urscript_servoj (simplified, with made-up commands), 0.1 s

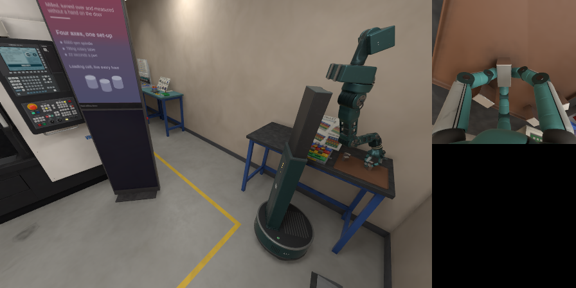R joints -30 23 73 -34 -74 -120, 514 180 38, 0 0 -100, -89 45 0, 23, tips 0 -20 152, 18 10 153, -16 9 152. Torso joints 824. Base. Camera -509 -1096 775, -17 85 -50, 97 22 4
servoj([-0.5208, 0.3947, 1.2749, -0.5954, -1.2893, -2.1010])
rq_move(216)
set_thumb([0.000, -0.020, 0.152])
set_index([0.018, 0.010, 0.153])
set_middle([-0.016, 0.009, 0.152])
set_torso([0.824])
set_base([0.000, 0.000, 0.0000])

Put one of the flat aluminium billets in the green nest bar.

servoj([-0.5208, 0.3935, 1.2787, -0.5950, -1.2905, -2.1020])
rq_move(245)
set_thumb([0.000, -0.003, 0.142])
set_index([-0.004, -0.002, 0.139])
set_middle([0.002, -0.001, 0.141])
